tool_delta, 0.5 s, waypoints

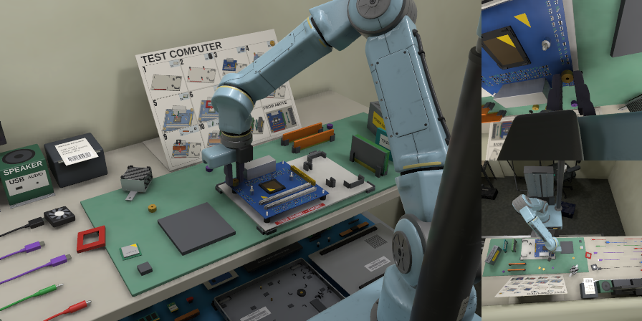R -19 571 909, 0 100 0, -85 0 -52, 16. Base. Camera 625, -1 50 86, 100 2 0

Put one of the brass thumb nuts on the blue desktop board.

R505501500500500563490
